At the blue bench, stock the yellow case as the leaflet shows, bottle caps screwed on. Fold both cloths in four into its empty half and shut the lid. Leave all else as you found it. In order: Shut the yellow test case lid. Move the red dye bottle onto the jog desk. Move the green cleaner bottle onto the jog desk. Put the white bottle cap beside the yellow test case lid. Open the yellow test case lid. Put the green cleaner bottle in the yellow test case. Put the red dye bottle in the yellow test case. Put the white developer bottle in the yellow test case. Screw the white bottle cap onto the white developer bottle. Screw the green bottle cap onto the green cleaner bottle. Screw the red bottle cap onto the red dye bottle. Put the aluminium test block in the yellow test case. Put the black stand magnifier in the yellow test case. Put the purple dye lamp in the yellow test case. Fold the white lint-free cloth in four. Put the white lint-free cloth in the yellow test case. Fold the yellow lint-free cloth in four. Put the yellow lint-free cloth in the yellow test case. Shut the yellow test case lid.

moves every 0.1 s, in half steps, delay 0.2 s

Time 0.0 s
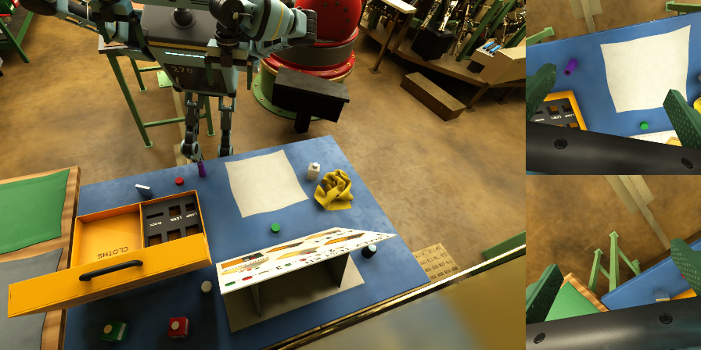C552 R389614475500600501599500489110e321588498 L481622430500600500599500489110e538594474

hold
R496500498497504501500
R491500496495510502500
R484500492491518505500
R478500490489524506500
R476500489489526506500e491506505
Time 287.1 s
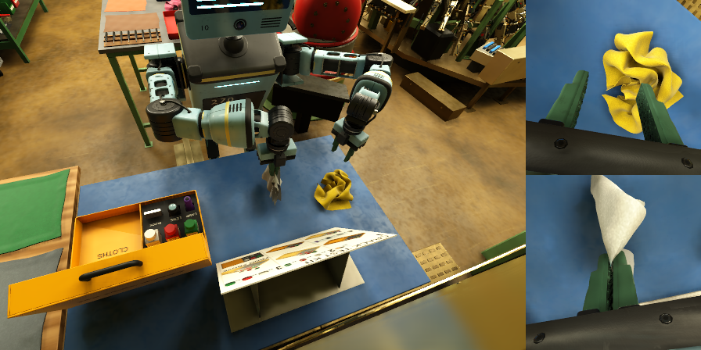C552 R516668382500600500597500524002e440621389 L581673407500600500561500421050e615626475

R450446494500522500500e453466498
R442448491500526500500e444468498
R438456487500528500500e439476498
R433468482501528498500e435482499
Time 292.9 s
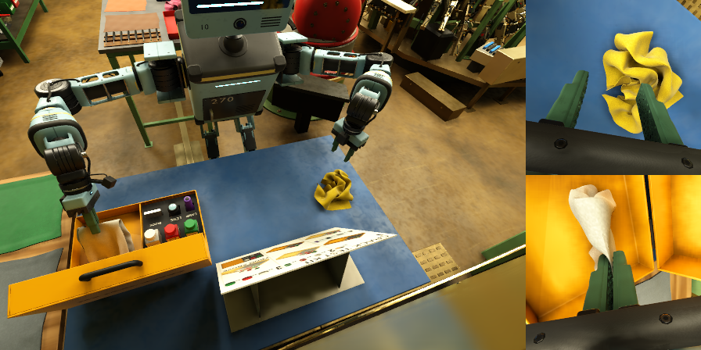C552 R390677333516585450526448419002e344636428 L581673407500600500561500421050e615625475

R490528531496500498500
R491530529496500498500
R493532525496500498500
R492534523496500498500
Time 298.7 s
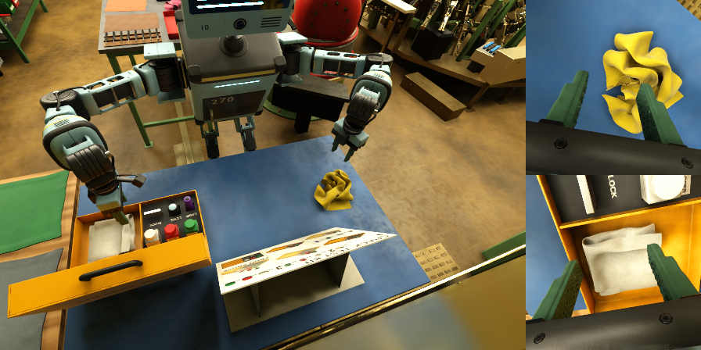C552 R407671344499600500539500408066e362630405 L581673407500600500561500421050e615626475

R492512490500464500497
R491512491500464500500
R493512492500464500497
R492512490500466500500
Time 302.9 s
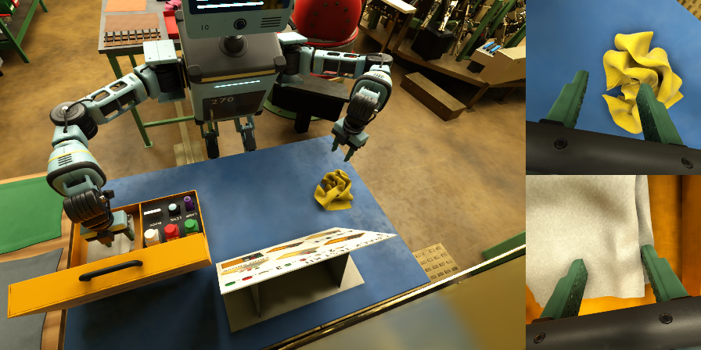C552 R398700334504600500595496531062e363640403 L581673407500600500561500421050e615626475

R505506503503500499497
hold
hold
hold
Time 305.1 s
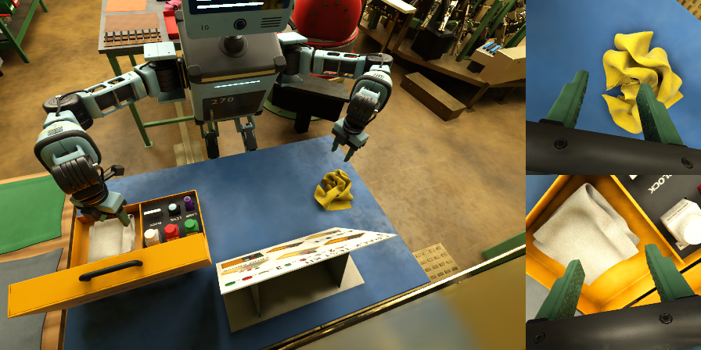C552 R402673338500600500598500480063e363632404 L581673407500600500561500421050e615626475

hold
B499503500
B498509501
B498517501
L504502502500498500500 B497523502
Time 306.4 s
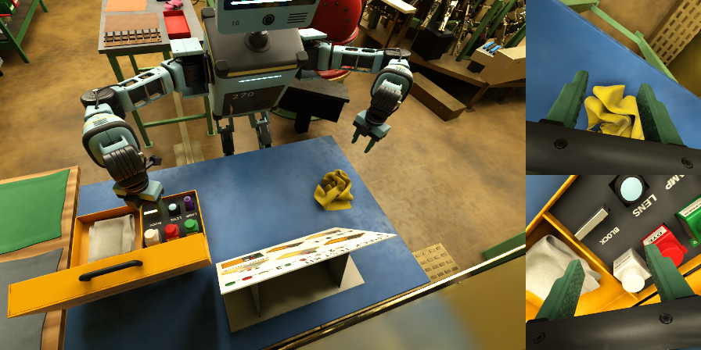C552 R430673350500600500598500481063e390632415 L607673422500600500563500422050e640626490

B497518501
B498512501
B499505501
hold
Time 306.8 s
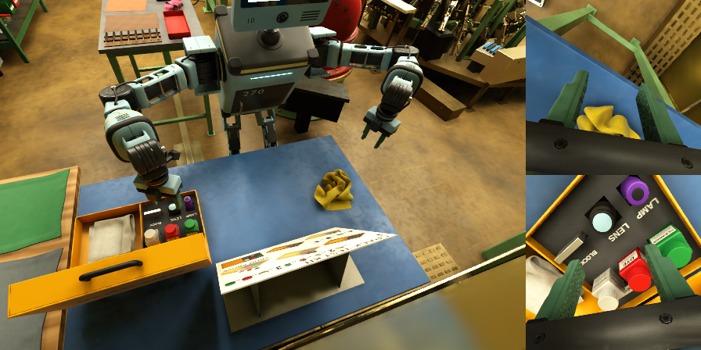C552 R437673353500600500598500482063e398632418 L615673426500600500563500422050e648626494

L496500498
hold
hold
R520498514500508500500
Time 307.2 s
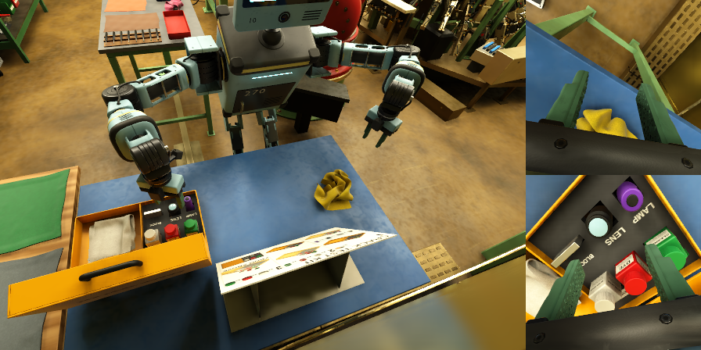C552 R438673353501600500598499482063e398632418 L615673426500600500563500422050e648626494

R543498526500516500500
R562496537500524500500
R574494545500528500500
R578494547500530500500
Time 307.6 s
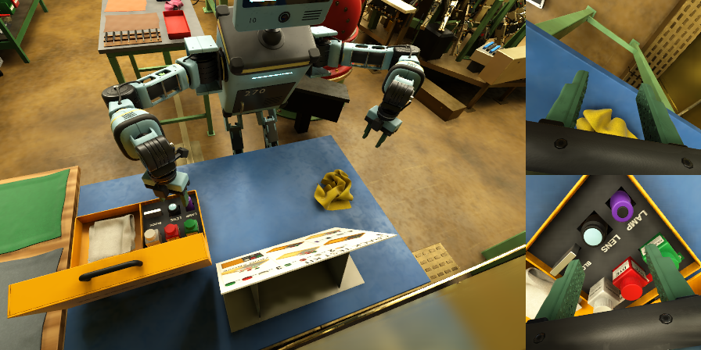C552 R444673357500600500596500474063e399632418 L615673426500600501563500422050e648626495

R580496546501530498497
R582498542501528498500e529490480
R583498540501528498496
R584500537501528498500
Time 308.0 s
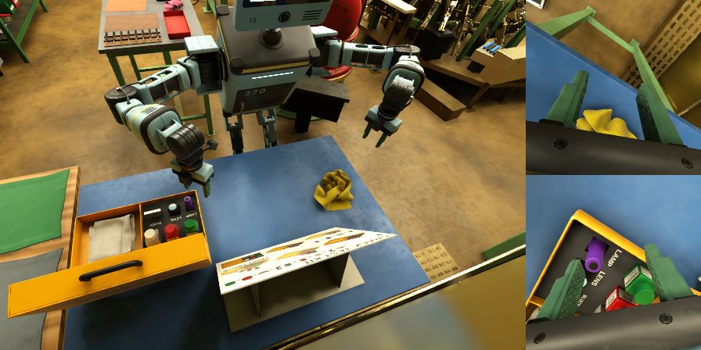C552 R464672368500600500587500450060e403631414 L615673426500600501563500422050e648626495

R586504533502526501496
R588504529500524500500
R588504529501524498495
R586504529501526498500e560492475
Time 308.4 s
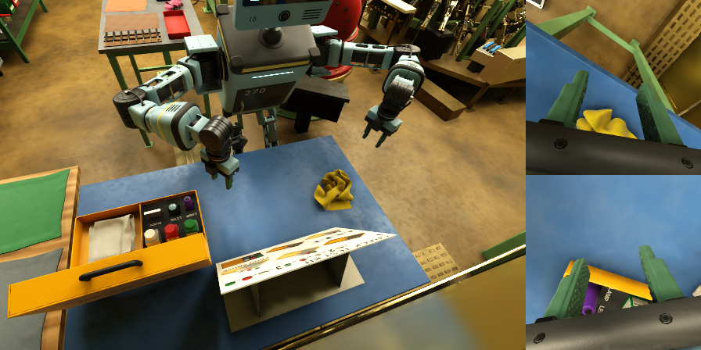C552 R482672376499600500575500434052e414630408 L615674426500600501563500422050e648625495

R586504529500526500496e564490476
R588504529500524500500e569490479
R589502528499524497496
R587504527499524497500
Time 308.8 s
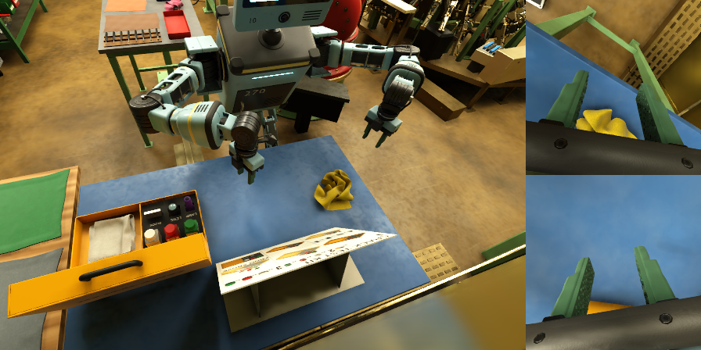C552 R502673382499600500561501421043e429629403 L615673426500600501563500422050e648626495

R586508529500524500496
R586504529500524500500
R586506529501522498497
R587510527501520498500
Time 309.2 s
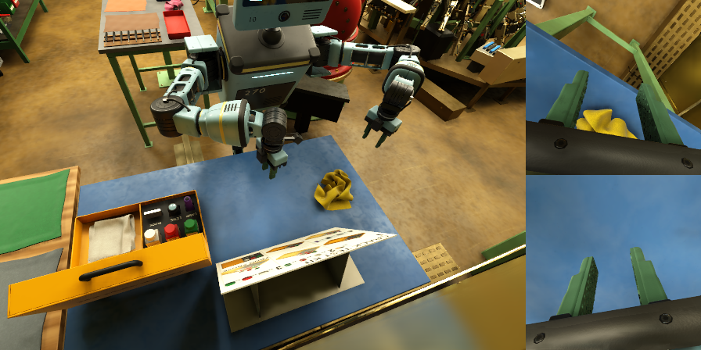C552 R521674388499600500545500411035e445628400 L615674426500600501563500422050e648625495

R588512525498518499500
R587516520498512499500
R588520519500508500500
R586524518
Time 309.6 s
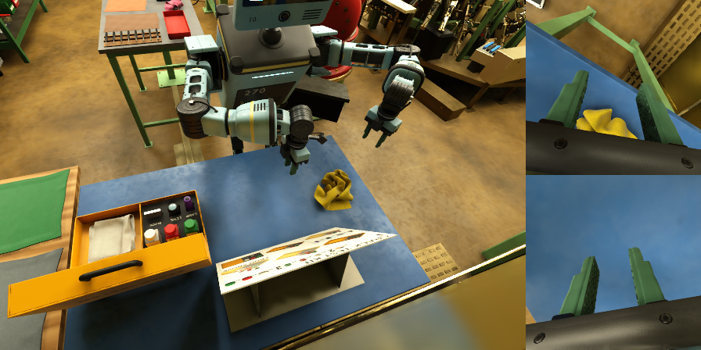C552 R538676393500600500534500406032e464629401 L615673426500600501563500422050e648625495

R586526515
R586528515499500497500
R582528513
R566522510498500499500
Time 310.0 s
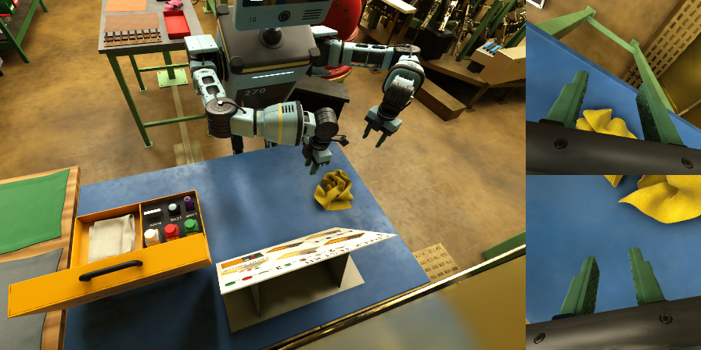C552 R557682397499600501531501405032e483632406 L615673426500600501563500422050e648625495

R547516508
R525508503
hold
hold
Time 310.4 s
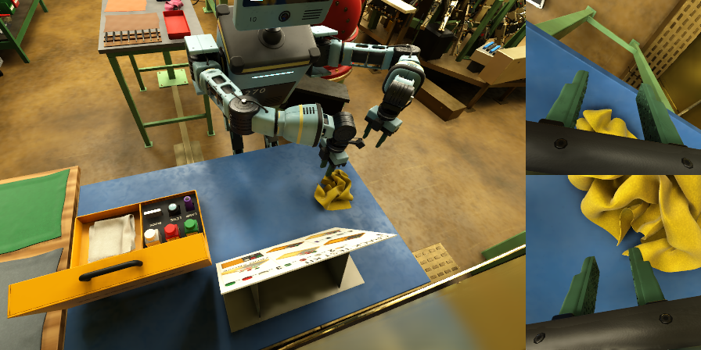C552 R570686399500600500531500405032e494634412 L615673426500600501563500422050e648625495

R498500499
R500502500
R497510497
R493522492
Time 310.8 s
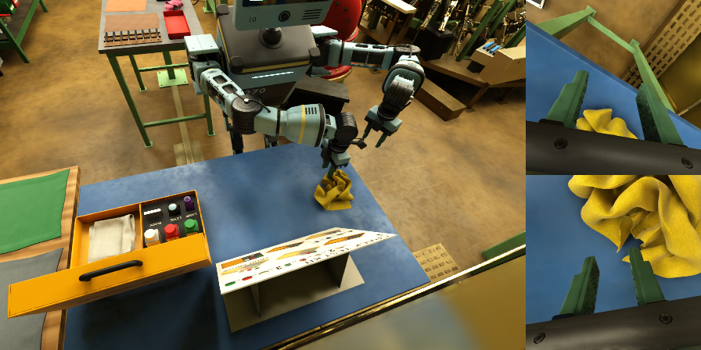C552 R570686399500600500531500405032e494634412 L615673426500600500563500422050e648625495

R490532489
R492538490
R496544494
R499544497
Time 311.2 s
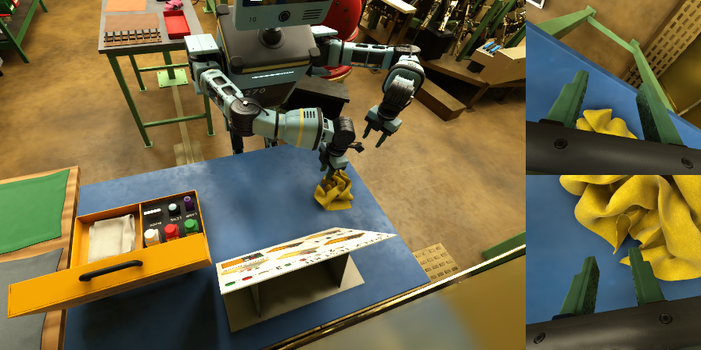C552 R569693397500600500531500405032e493637411 L615673426500600501563500422050e648625495

R500534500
R499524502
R500512500
hold
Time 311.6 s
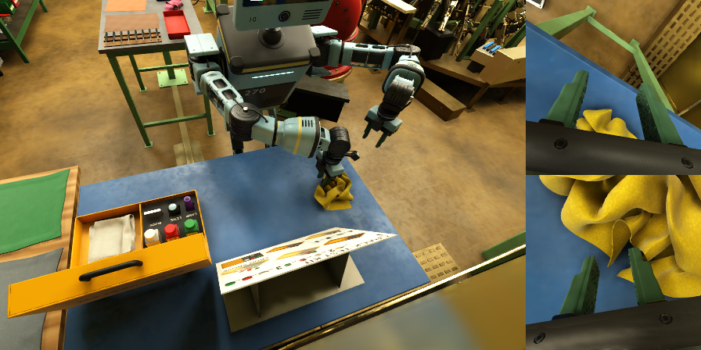C552 R568701397500600500531500405032e493641411 L615673426500600501563500422050e648625495

R500500500
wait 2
R500502500
R500504500
R500506500
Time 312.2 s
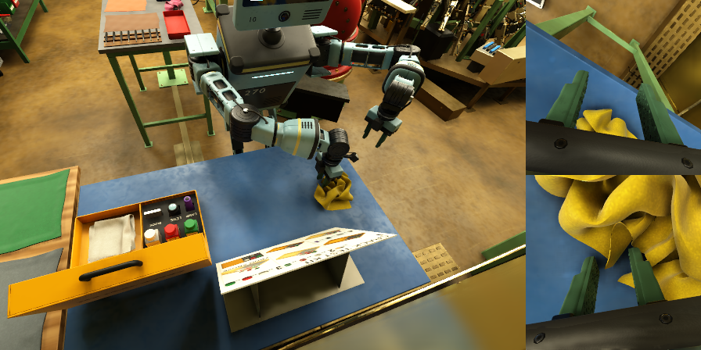C552 R568701397500600500531500405032e493642411 L615673426500600500563500422050e648625495

hold
R500504500
R500506500500500500488
hold
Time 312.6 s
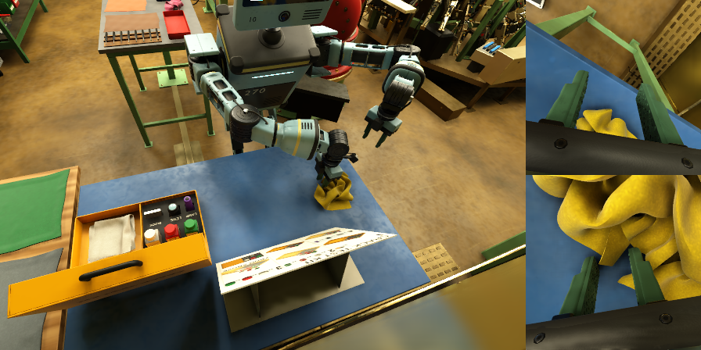C552 R568702397500600500531500405032e493642411 L615673426500600500563500422050e648625495

hold
R500504500
hold
hold
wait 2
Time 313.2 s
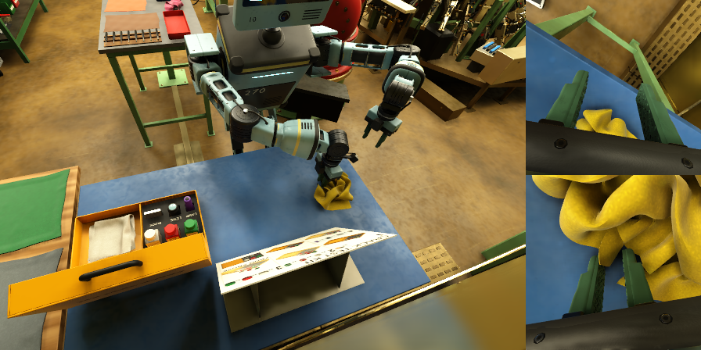C552 R569702397500600500531499405020e493642411 L615673426500600501563500422050e648625495

R499504502500500500490
hold
hold
hold
R498504499502500501495
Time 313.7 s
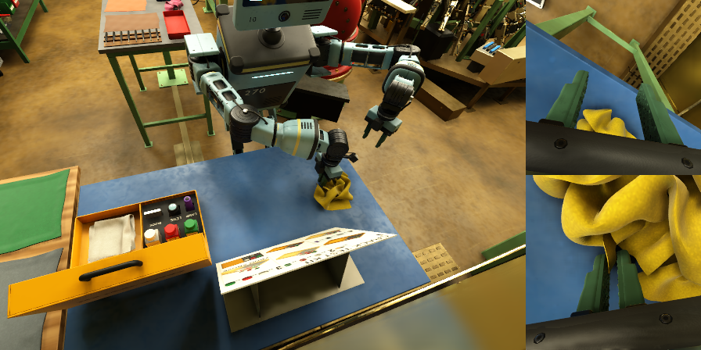C552 R569702397501600499531499405010e492642411 L615673426500600500563500422050e648625495

R498506499502500501495
hold
R500504500
hold
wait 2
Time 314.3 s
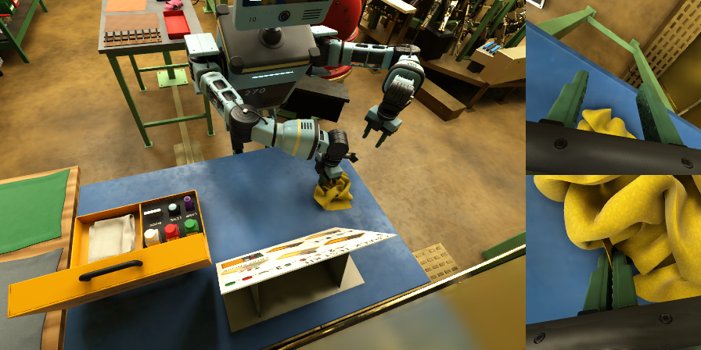C552 R569702397501600500531500405002e493642411 L615673426500600500563500422050e648625495

R498506499
hold
hold
hold
R500504500
hold
hold
R498506499
hold
hold
hold
R500504500
hold
hold
R498506499
hold
hold
R500504500
hold
hold
R498506499
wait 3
R500504500
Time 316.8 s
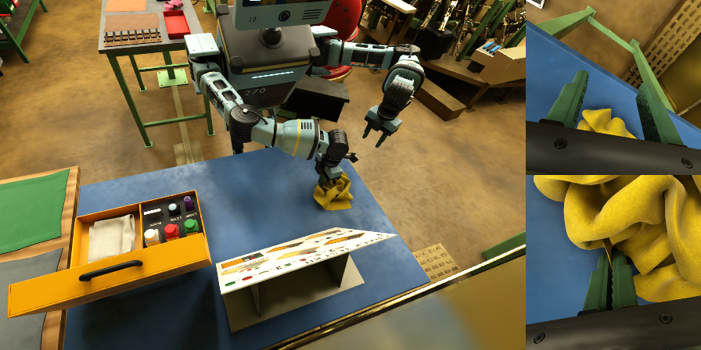C552 R569702397501600500531500405002e492642411 L615673426500600500563500422050e648625495

hold
hold
R498506499
hold
hold
hold
hold
R500504500
hold
hold
R498506499
hold
hold
hold
hold
hold
R500504500
hold
R498506499
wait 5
R497496501 L494502493500504500500
R493488501501500503500 L489504486500510500496
R487480500 L485508480500514500500
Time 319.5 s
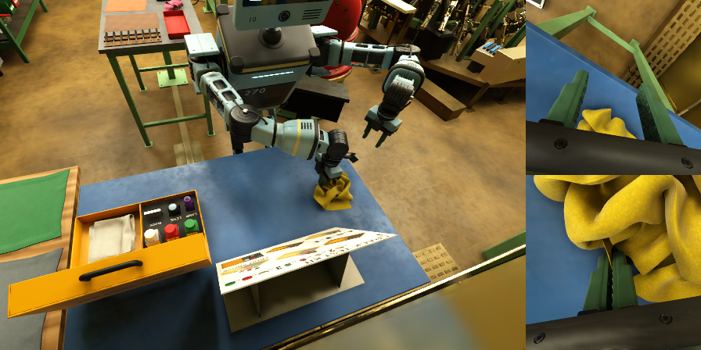C552 R568702397500600500531500405002e492642411 L615674426500600500562500422050e648625494

R480478500 L482508476500516500500
R473480501 L479510475500516500500
R469486501 L477512474498516499500
R469490501 L473516472498516499500
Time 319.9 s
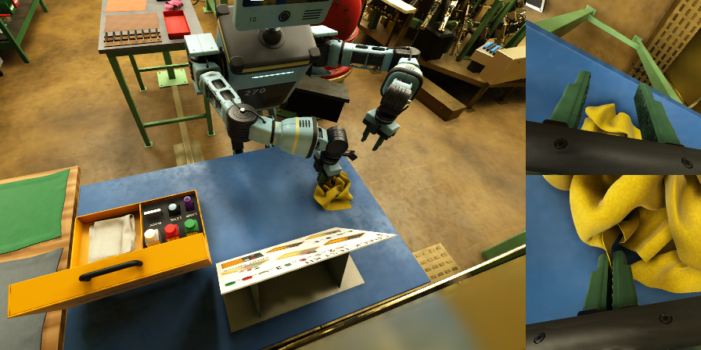C552 R564697397500600500531500405002e488640408 L611675421500600501553501415046e645626488

R469492501 L471518471500516500497
R467492500 L470520471500514500500
R466490502 L470522471500510500500
R466490502 L469524472500510500500
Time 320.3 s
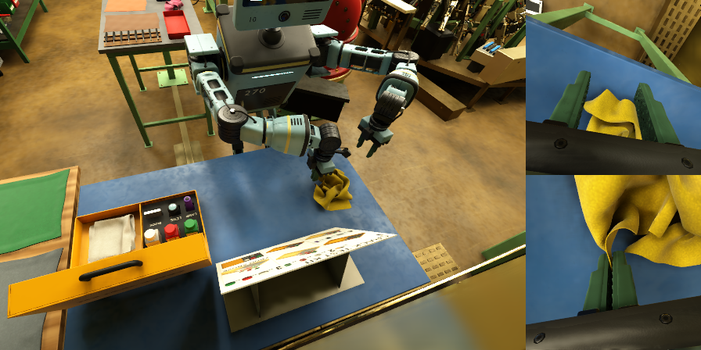C552 R558696397500600500531500405002e480639405 L605679415500600500543500410043e642627481

R469490501 L469524472500510500500
R469490501 L469524472500510500500
R469490501 L471522471499510502500e478502470
R474494499 L475518478497508501500
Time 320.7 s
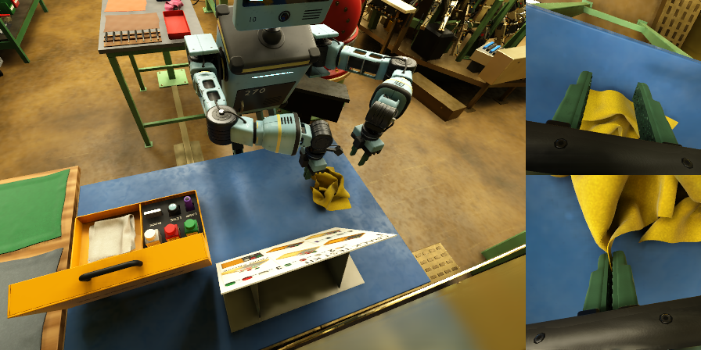C552 R551693398500600500531500405002e473637403 L599684409500600501536500407043e637630473

R480496500 L483512485498506499500
L493508492
hold
R500500500
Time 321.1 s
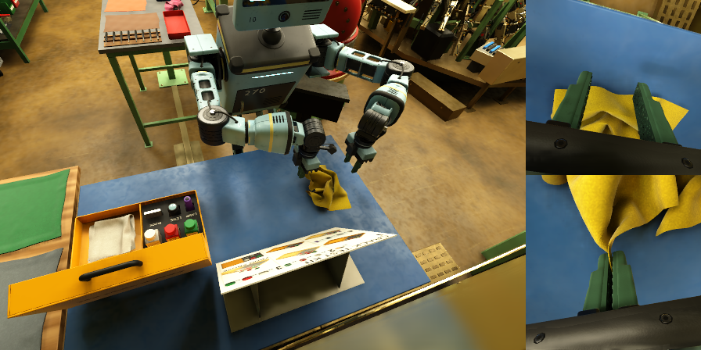C552 R545692398500600500531500405002e469637402 L594687405500600500531500405043e634630470

hold
hold
hold
R500500500503500495500 L488502503
R500500500505500489500 L476504509500500500495
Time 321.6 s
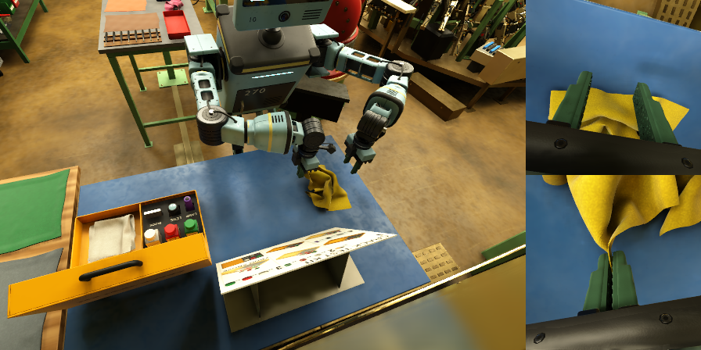C552 R545692398499600500531500405002e469637402 L594688404500600500531500405043e634630470

R500500500506500483500 L464508512
R500500500506500478500 L458510514500500500496
R498500499508500477500 L457510513
R500500500508500477500 L457508513500500500497
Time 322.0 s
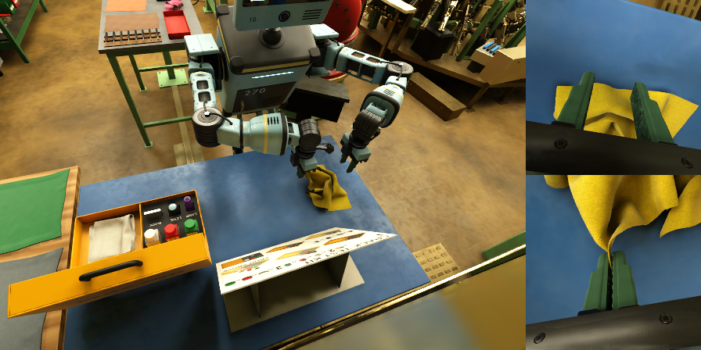C552 R545692398511599504531500405002e462640400 L587689407500600500531500405034e633631468

R500500500508500477500 L456508515
R500500500508500477500 L458512514
R499498502506500477500 L464522512
R500498500506500478500 L468528512e490506489
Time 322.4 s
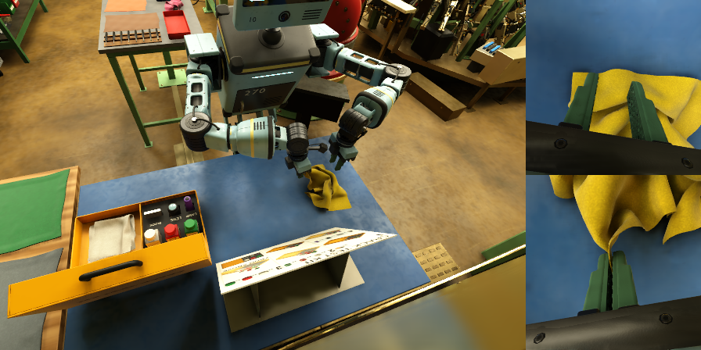C552 R545692397528595510531501405002e453644400 L577691410500600500531500405031e630632465

R498500499506500483500 L476526509
R500498500506500487500 L486520507
R500498500 L492512503
R500500500501500498500
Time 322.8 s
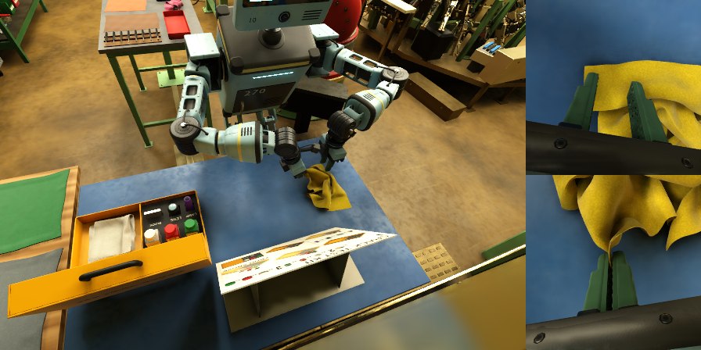C552 R545691397540591513531500405002e447649400 L572696412500600500531500405031e628634463

R500500500
hold
hold
L497504503500494500500
L494508504500486500500
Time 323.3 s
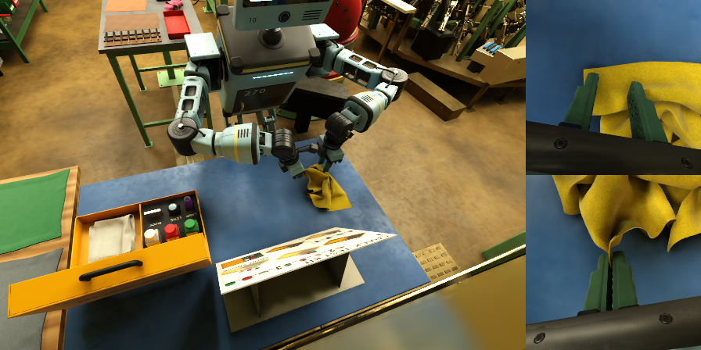C552 R545691397542590514531500405002e446649401 L571697412500600500531500405031e628634463

L491514505502482501500
L491518505502482501500
L494518504500490500497
L499514502500496500509
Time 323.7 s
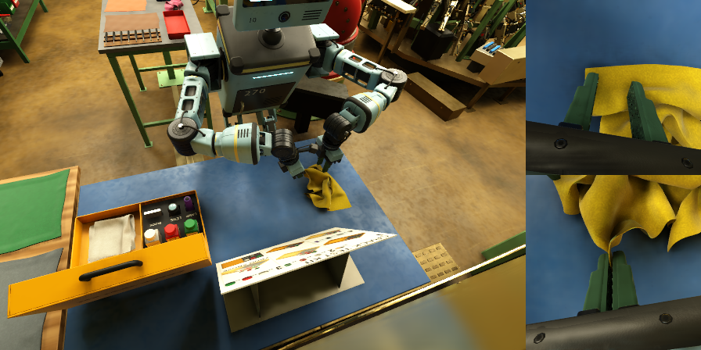C552 R545691397542590514531500405002e446649401 L570699413500600500541501409031e628636462

hold
L500502500500500500500
L500500500
hold
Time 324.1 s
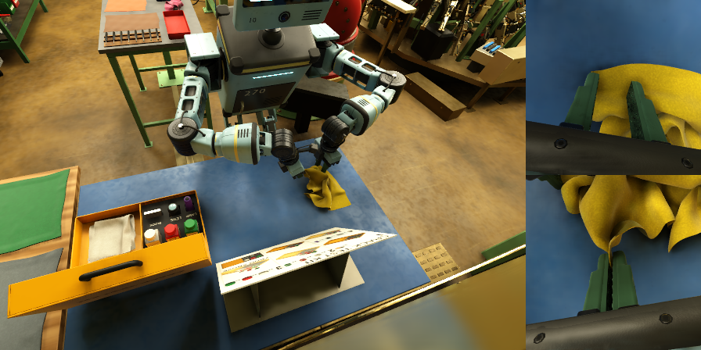C552 R545691397542590514531500405002e446649401 L570702413500600500544501410030e628637462

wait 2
L500502500
L500504500
L500506500
L500506500
L500508500
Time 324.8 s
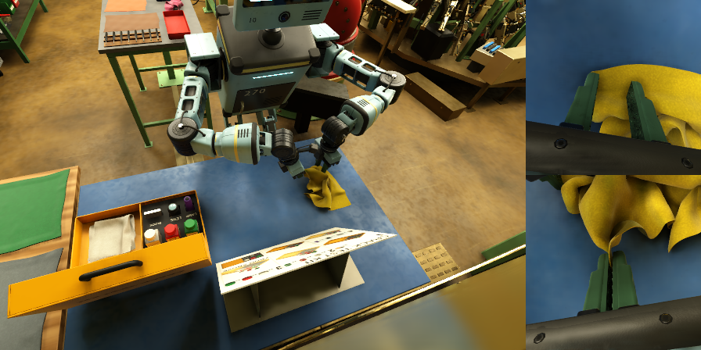C552 R545691397542590514531500405002e446649401 L570702413500600500544501410030e628637462

L500508500
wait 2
L500508500500500500495
L500506500
hold
